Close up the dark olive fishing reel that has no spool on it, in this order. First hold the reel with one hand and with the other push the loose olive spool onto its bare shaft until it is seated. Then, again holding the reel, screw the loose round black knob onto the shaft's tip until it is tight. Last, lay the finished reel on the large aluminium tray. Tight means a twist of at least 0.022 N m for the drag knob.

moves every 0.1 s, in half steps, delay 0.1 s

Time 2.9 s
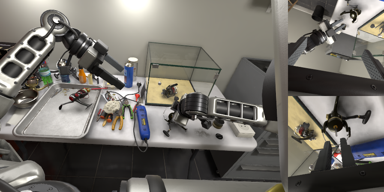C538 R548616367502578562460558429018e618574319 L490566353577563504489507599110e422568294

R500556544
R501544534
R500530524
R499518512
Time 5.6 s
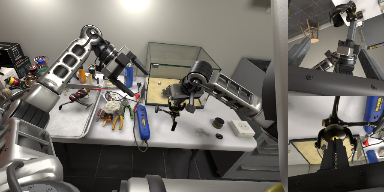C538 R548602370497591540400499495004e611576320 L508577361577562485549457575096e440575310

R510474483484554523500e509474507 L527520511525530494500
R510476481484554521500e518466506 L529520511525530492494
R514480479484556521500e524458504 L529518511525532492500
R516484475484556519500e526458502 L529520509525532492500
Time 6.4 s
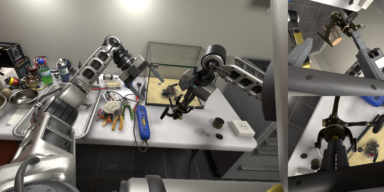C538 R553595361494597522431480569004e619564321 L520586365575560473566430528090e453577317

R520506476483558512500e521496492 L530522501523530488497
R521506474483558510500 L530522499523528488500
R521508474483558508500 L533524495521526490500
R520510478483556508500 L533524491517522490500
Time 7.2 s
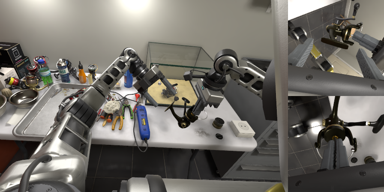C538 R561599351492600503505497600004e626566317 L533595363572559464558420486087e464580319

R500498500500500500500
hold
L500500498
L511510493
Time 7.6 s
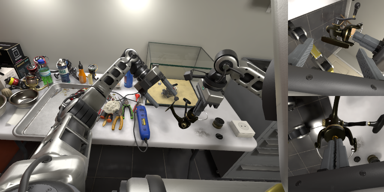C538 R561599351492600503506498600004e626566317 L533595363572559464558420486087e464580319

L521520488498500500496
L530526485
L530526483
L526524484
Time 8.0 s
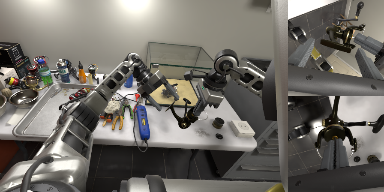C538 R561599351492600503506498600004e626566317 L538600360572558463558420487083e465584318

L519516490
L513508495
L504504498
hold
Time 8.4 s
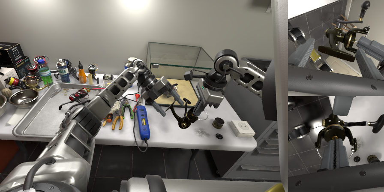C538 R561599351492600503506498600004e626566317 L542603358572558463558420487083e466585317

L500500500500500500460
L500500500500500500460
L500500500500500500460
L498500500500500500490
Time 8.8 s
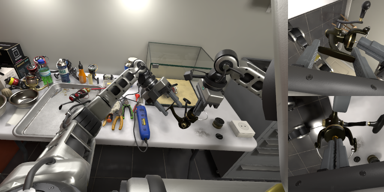C538 R561599351492600503506498600004e626566317 L542603358573558463558420487062e467585317

L500500500500500500490
L500498500500500500490
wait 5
R500500500500500500514
hold
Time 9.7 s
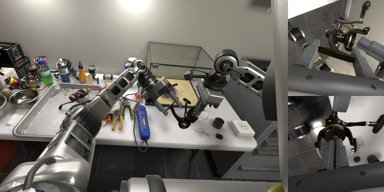C538 R561599351492600503506498600004e626566317 L542603358572558463558420487062e467585317

hold
L500498500
R500488500e506484501
R504464498e508456505
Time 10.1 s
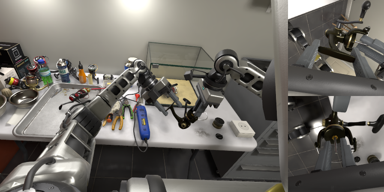C538 R561598351492600503506498600018e626565317 L542603358572559463559420487062e467585317

R516442502e520432500
R535430507502498498500e531422491
R559448516507486493508e534444483 L500498500
R578490527514470483500
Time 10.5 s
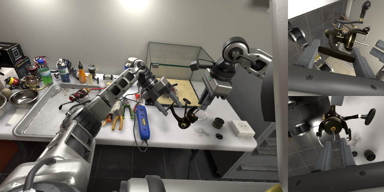C538 R565588352492600504505497600018e630553317 L542603358572559463558420487062e467585317

R587528534518458478515
R585550534519454474500 L500500500498500500500
R579558534517454469516
R575562533515454467500
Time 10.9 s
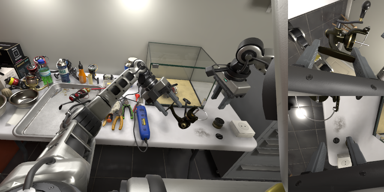C538 R585593360507598517471486595055e640553309 L542603358572559463559420487062e467585317

R573564535511456467515
R569566537509456467500
R563570536509458465500
R557572538507460465500
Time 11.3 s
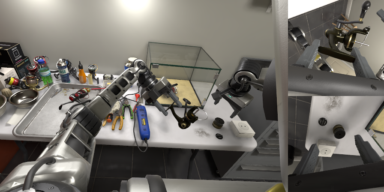C538 R601607367524592530438491578072e645557305 L542603358572559463559420487062e467585317

R543564534505470472500
R526550525503484486500
R513532513
hold
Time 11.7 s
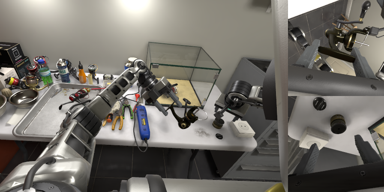C538 R609619373532587538424500565072e645560305 L542603358572559463559420487062e467585317

R500502502500500500500
hold
hold
R505516511500500500497
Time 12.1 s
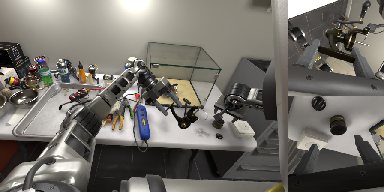C538 R610621374532587538424500565072e644561305 L542603358572559463559420487062e467585317

R510534521e489506509
R513550527
R517554532
R519558530
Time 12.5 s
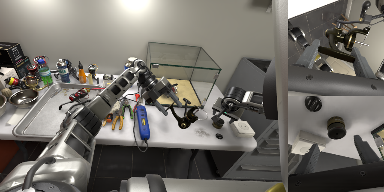C538 R613631380533587538424501565069e641564307 L542603358572559463559420487062e467585317

R520552526
R514542519
R511528513
R505514507
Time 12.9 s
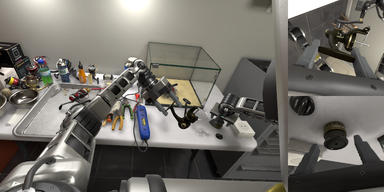C538 R616640384533587538424500565069e638569308 L542603358572559463559420487062e467585317

R504506502
hold
R500500500
R500500500500500500460
R500500500500500500460
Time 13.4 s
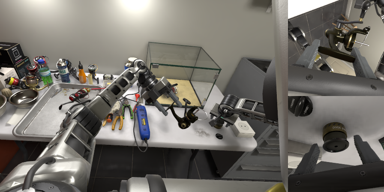C538 R617641385532587538424500565069e638569308 L542603358572559463559420487062e467585317

R500500500500500500460
R500500500500500500490
R500500500500500500490
R500500500500500500490
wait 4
R497472494
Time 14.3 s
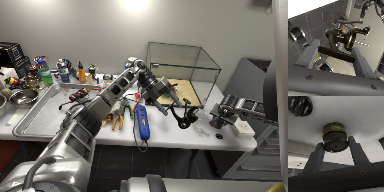C538 R617641385533587538424500565047e638569308 L542603358572559463559420487062e467585317

R495442485500496502500
R492424483493478505500
R488422481487458511500
R486426479487446513500
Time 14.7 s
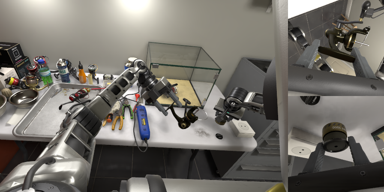C538 R615626381522590538414499551047e645562304 L542603358572559463559420488062e467585317

R484434476489440513500
R482438476493440515500
R481440472496440516500e534474459
R479440466501438514500e532478457
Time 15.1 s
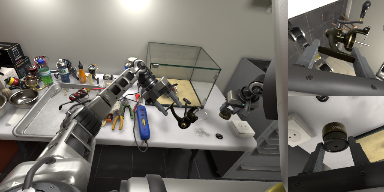C538 R612614377498593538401492514047e652557297 L542603358572559463559420488062e467585317

R478444462503438514500e528486458
R476448456506440517500e526488458
R473452451510440517500
R471458447512442517500
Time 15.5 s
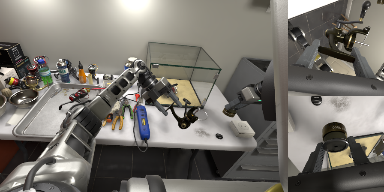C538 R605601366467588533409481463047e659553285 L542603358572559463559420488062e467585317

R469464445516442518500
R465468442520442518500
R461468444522444520500
R452468451524448520500
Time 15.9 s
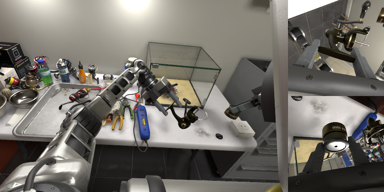C538 R598593354443578526437478426047e663554276 L542603358572559463559420487062e467585317

R444470458528450523500
R436472472532450523500
R431476483532456523500
R434482496523470516500
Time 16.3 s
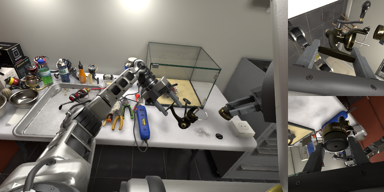C538 R584587347423561518471490405047e663555276 L542603358572559463559420487062e467585317

R447488503511484507500
R472494503504494502500
R492498501
hold
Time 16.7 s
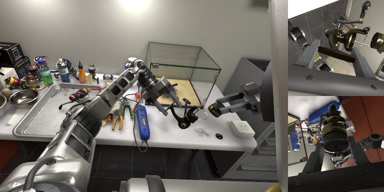C538 R577585348420557515478495403047e661557280 L542603358572559463559420487062e467585317

R500500500
R498498502
R481492506
R463486511
R456486514
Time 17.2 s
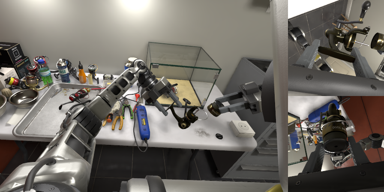C538 R574584349420558515478494403047e660557283 L542603358572559463559420487062e467585317

R459490512e485496531
R471500507e490498519
R484510502e495498510
R494512499e498502504
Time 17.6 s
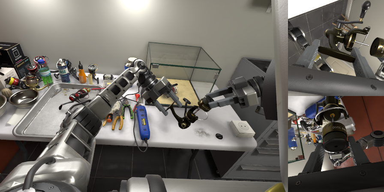C538 R567582351420558515478494403047e657557288 L542603358572559463559420487062e467585317

hold
hold
hold
R496506500
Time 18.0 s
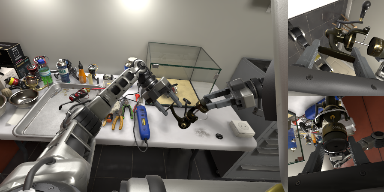C538 R566584351420558515478494403047e657557289 L542603358572559463559420487062e467585317

R492512499
R492512499
R496510500
R498506500
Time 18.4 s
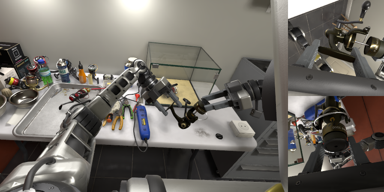C538 R564586351420558515478494403047e657558289 L542603358572559463559420487062e467585317

hold
hold
R494512501
R488526501
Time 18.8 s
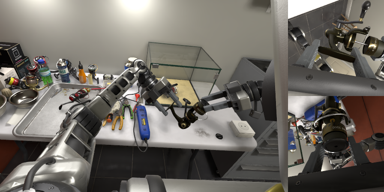C538 R564588351420558515478495403047e656558290 L542603358572559463559420487062e467585317

R488530501
R488526501
R490522501
R492516501
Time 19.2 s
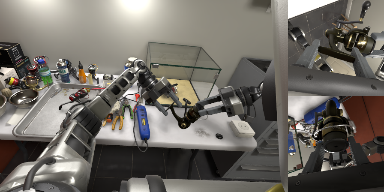C538 R561594352420558515478495403047e655561291 L542603358572559463559420487062e467585317

R492514501
R492514499
R494512499
hold
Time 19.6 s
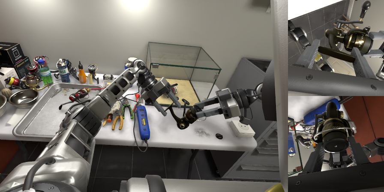C538 R560595352419557515478495403047e655562292 L541604358571560463560421487062e466585317

hold
hold
R500498498
R504490498500500500510
R502490498500500500508
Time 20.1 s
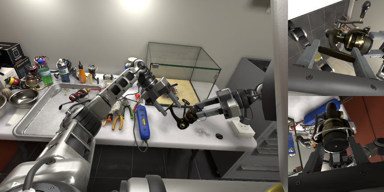C538 R561595352419557515478495403052e655561291 L541603358571560463560421487062e467585317

R500496500
hold
R504498500
R524486496
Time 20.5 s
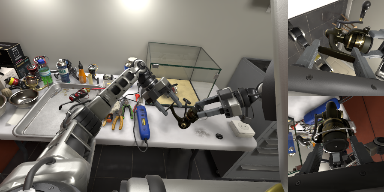C538 R561594352419557515478494403055e655561291 L542603358572559463559420487062e467585317

R551474497500500498500
R578478503502498484500
R597494513501496468496
R604516526500492458500
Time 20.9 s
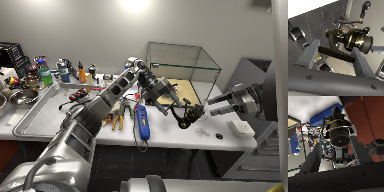C538 R577590352427567514479498402051e659557286 L542603358572559463559420487062e467585317

R603538536499490450497e490482521
R595556541497490445500e480486536
R588566543497488445496e476488542
R579580538497488445500e472500544
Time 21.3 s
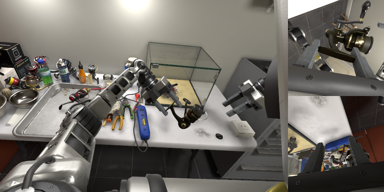C538 R598601360456590508487502401044e655554292 L542603358572559463559420487062e467585317

R569588533495488445500e468506545
R552598523493486445500
R537598514495488449500
R520584506497492468500
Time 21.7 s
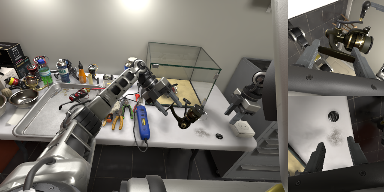C538 R610622365494600500497500400044e648557302 L542603358572559463559420487062e467585317

R508560503499496486500
R502532500
hold
R498500500
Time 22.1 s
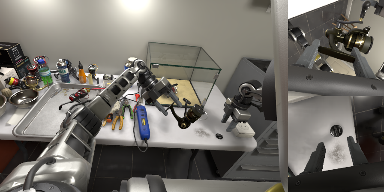C538 R611630366500600500499500400044e646559304 L542603358572559463559420487062e467585317

hold
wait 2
R500522500500498500490
R498546498500498500479
R498560496500496500500
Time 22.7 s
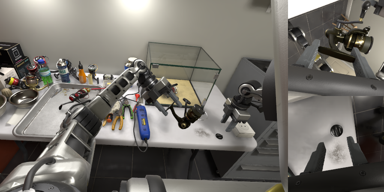C538 R611633366500600500500500400023e645561304 L542603358572559463559420487062e467585317

R498562498500494500500
R498554500
R498538500
R500520500
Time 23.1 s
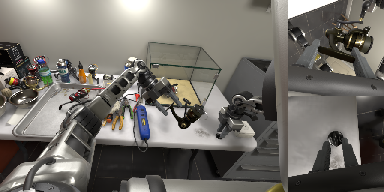C538 R611644365500600500502500400023e643566305 L542603358572559463559420487062e467585317

R500508500
hold
hold
R500500498500500500477
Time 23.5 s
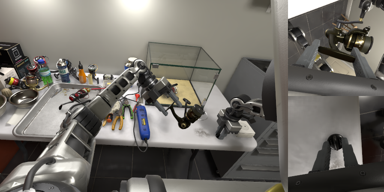C538 R611647365500600500502500400023e642567305 L542603358572559463559420487062e467585317

hold
R500500500
hold
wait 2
R498472498500498500500
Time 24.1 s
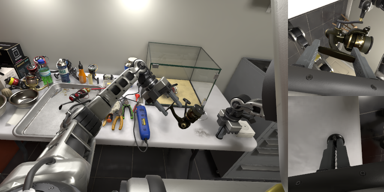C538 R611647365500600500502500400005e642567305 L542603358572559463559420487062e467585317

R496444496500492502500
R494426495501472506500
R492422495503452508500
R490422495503444510500
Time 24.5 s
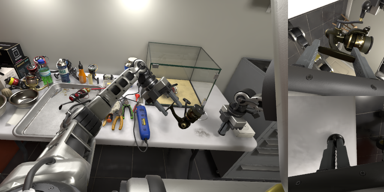C538 R610635364497600501517501402005e646561303 L542603358572559463559420487062e467585317

R486424495503442510500
R485426493505440511500
R483428492507440511500e511474491
R479430490507442511500e511472489
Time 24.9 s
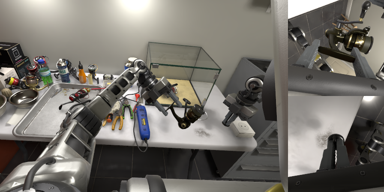C538 R607618363489599501558508419005e650555300 L542603358572559463559420487062e467585317

R475430488509442511500
R471432487511442511500
R467434485511442509500
R463436484513442509500
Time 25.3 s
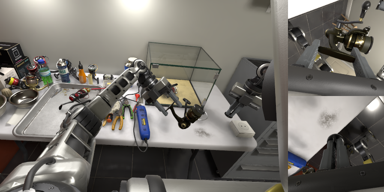C538 R602604361481598502584517448005e651552299 L542603358572559463559420487062e467585317

R459440484515442509500
R456442482515442509500
R452444479517442510500
R450448481519444510500
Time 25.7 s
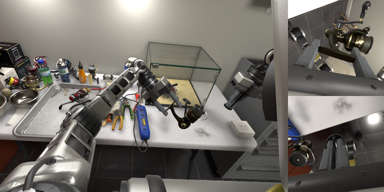C538 R592589357472596503596528497005e651549299 L542603358572559463559420487062e467585317

R446452479519444510500
R442458478519444510500e487488515
R438466480521444510500e487490515
R433488486523446510500
